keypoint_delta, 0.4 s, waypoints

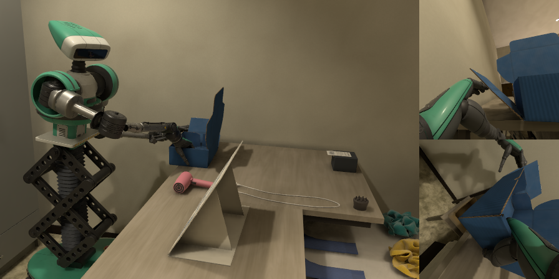R -87 640 1876, 44 88 -18, 18 11 98, 5, tips 14 36 124, 20 57 125, 4 56 125, -12 55 121, -27 54 109. L -113 617 2241, 80 37 -48, -53 81 -25, 96, tips 15 12 123, 20 -105 124, 4 -106 125, -13 -107 121, -28 -103 103. Base. Camera 1462, 1 27 96, 100 -3 0

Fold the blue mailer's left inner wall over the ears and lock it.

R498514503505496498503496489t502516494i500492497m500495498r500499500l500500500 L519400484441565571468585456t500500500i502498499m500501500r500501500l500499500 B500500500
